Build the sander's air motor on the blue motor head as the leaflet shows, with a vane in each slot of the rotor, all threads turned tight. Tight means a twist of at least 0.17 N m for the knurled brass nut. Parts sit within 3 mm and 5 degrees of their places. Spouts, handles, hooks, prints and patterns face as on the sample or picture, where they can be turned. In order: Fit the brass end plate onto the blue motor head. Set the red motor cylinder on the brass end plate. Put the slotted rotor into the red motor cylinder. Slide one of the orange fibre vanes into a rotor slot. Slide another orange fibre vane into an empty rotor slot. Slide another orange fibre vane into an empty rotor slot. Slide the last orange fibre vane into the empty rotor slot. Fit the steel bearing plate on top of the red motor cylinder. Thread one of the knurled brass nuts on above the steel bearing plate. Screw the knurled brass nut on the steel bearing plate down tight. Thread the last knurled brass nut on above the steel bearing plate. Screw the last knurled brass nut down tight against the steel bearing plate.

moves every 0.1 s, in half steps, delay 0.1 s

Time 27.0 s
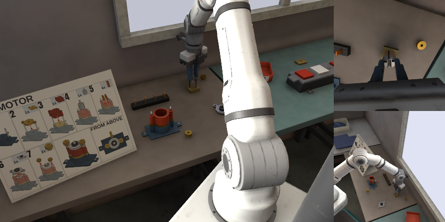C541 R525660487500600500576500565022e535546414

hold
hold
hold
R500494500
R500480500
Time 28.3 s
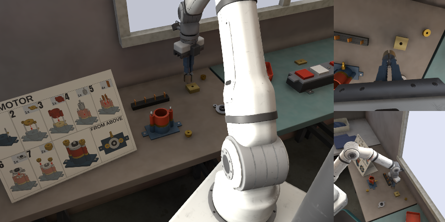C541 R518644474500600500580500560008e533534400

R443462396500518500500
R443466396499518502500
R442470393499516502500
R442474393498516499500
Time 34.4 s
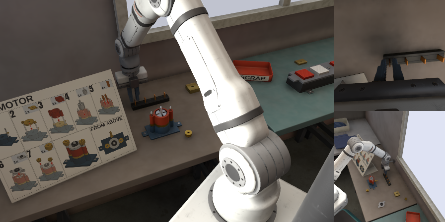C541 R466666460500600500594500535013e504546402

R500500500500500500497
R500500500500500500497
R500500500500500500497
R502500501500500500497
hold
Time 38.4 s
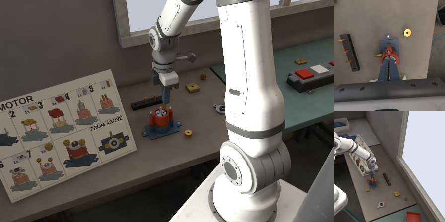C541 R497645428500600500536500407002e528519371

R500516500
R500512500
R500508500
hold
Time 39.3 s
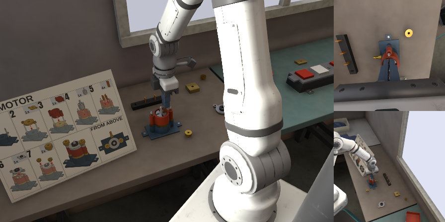C541 R497650428500600500536500407002e526521374

R500524500
R498520499
R498516499
R500510500
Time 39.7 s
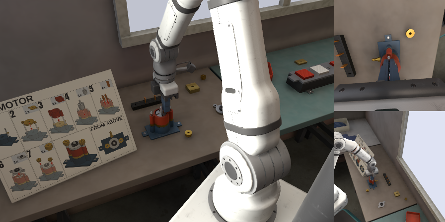C541 R497654428500600500536500407002e525522377

hold
hold
hold
R500500500500500500512
hold
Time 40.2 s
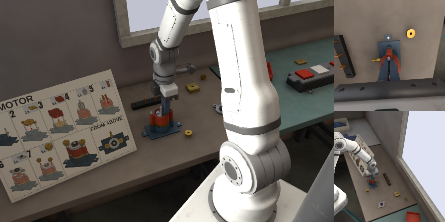C541 R497655428500600500536500407002e524523378

hold
hold
hold
hold
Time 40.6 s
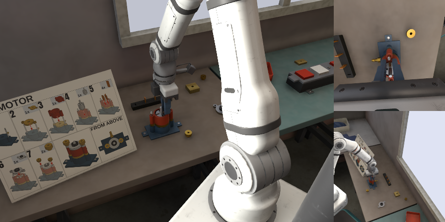C541 R497655428500600500536500407014e524523378

hold
R501486498
R500470500
R499456502500498500500
R498454504500494500500
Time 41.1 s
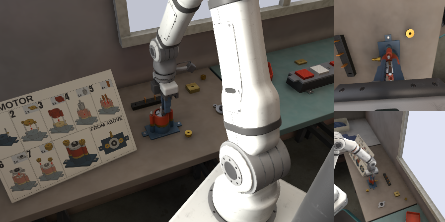C541 R497652428500600500536500407014e525522376

R491464513500482500500
R484480525500466500500
R473498545498442499500
R463510559500422500500
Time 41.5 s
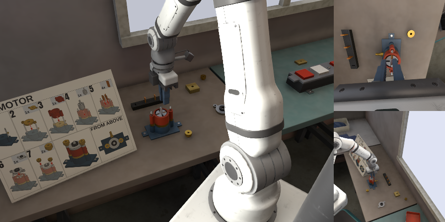C541 R495645431500600500547500412014e526520373

R457522570500408500500
R455530573500402500500
R454536575500400500500
R455540573502400501500
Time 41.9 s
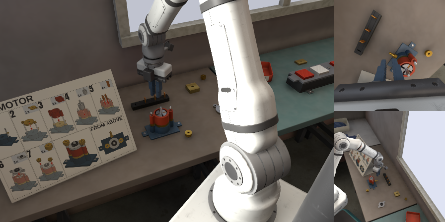C541 R487649444500600499589500455014e520527384

R458544568502408501500
R464548558500418500500
R474548543500440500500
R484544525502464501500
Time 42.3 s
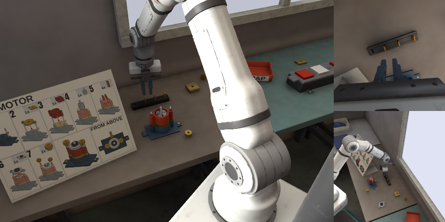C541 R478658458500600499598500519014e512538397

R493536512502484501500
R498528504
R500516500
hold
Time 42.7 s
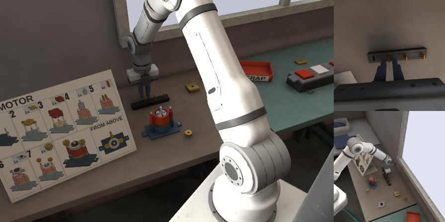C541 R476666462500600500594500535014e509543403

hold
hold
R500500500500500500497
R500500500500500500497
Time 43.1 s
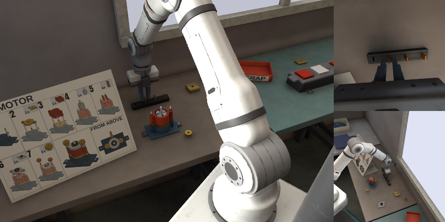C541 R476667462500600500594500535014e509543403

hold
R500498500500500500497
hold
R500498500500500500497
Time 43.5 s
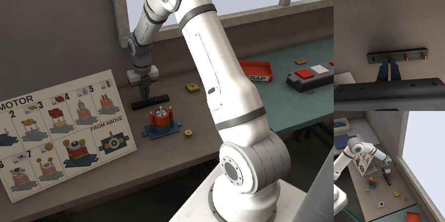C541 R476666462500600500594500535006e509543403

hold
hold
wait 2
R500488500
R500474500
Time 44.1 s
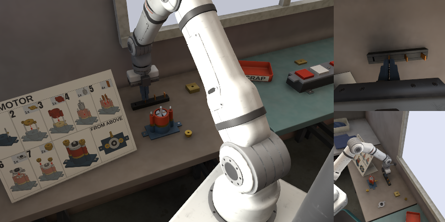C541 R476666462500600500594500535002e509543403

R501458498
R504452493
R513446477
R520442459
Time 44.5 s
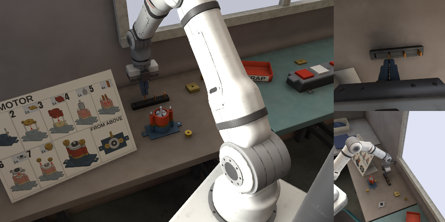C541 R476659461500600500594500535002e511540399

R528438436
R535438419
R542440407500498500500
R547444402
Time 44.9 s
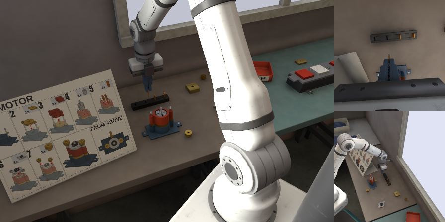C541 R482647449500600500594500535002e517529387

R546452404
R540464410
R532482429
R523498449
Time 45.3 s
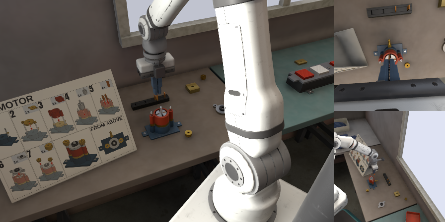C541 R491637430499600501593500536002e527519368

R514510471
R506516485
R503514495
hold
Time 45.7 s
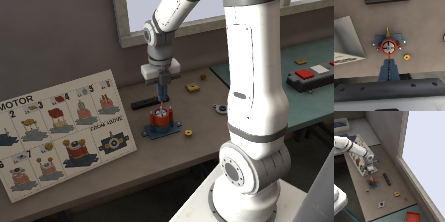C541 R494638423500600500593500536002e530517363

hold
hold
R500508500
R500520500
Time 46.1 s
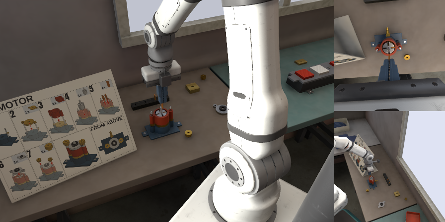C541 R495639423500600500593500536002e530517364

R500530500
R500532500
R500528500
R500522500
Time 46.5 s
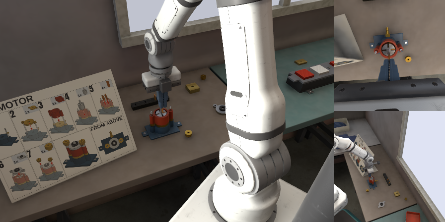C541 R495645422500600500593500536002e528518367

R500516500
R500512500
R500506500
hold
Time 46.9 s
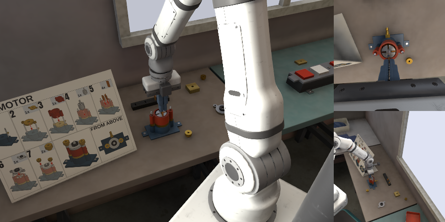C541 R495648423500600500593500536002e526519370

R500500500
hold
R500502500
R500508500
R500516500
R500522500
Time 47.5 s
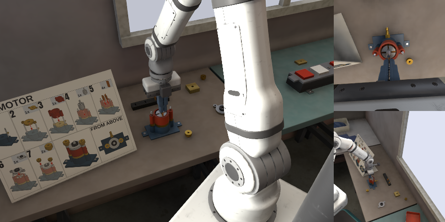C541 R495649423500600500593500536002e526520370

R500524500
R500522500
R500518500
hold
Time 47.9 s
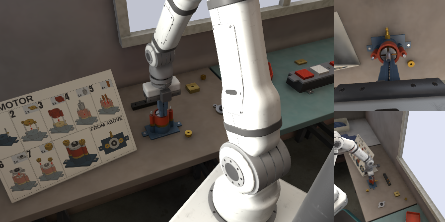C541 R495654423500600500593500536002e524521374

R500502500
hold
hold
R500500500500500500512
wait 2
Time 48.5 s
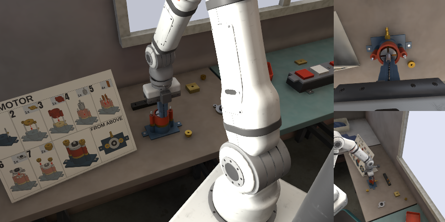C541 R495655423500600500593500536002e523522375

hold
hold
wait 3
R500486500
R500472500
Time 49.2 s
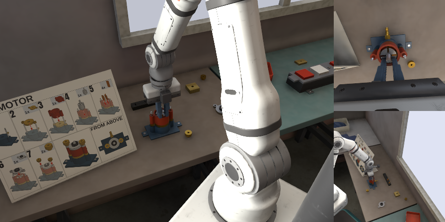C541 R495655423500600500593500536014e523522375

R499458502
R500456504
R499464515
R495478529
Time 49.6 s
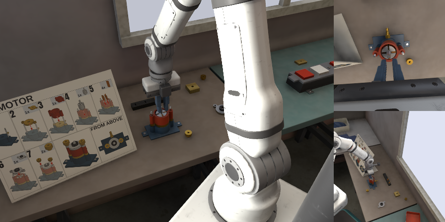C541 R494648423500600500593500536014e526519370

R488494555
R483508577
R479522596
R479532605
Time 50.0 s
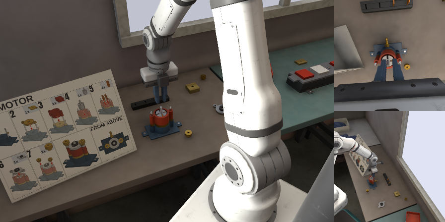C541 R492646433500600500593500536014e524522375

R479538609
R480544608
R482546595
R484548578
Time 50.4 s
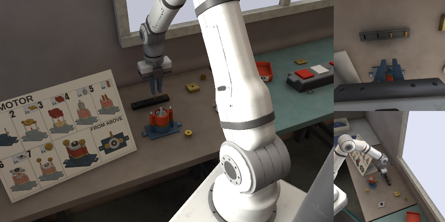C541 R488653455500600499593500536014e518532393

R489546553
R494544531
R498536512
R498526504
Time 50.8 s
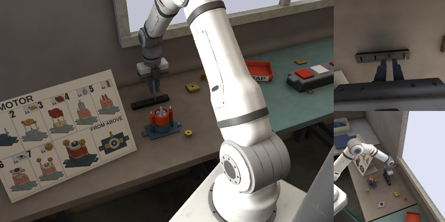C541 R485663467500600499593500536014e515542404

R498514499500502500500
hold
hold
hold
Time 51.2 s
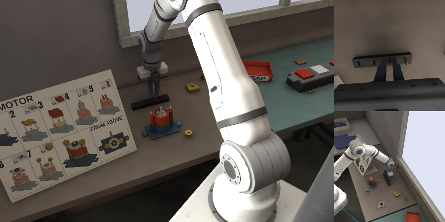C541 R485667467500600500594500535014e514544406

hold
R500500500500500500497
R502500501500500500497
hold
R500498500500500500497
hold
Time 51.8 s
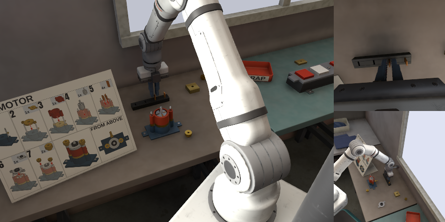C541 R485667468500600500594500535006e514544406

R500498500500500500497
hold
R500500500
hold
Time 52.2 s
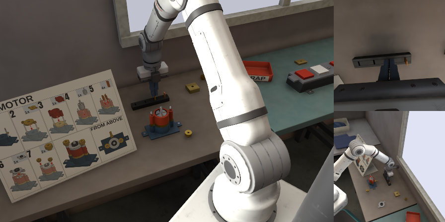C541 R485666468500600499594500535001e514544406

hold
R500486500500500500506
R501470498
R502456496
R502448488
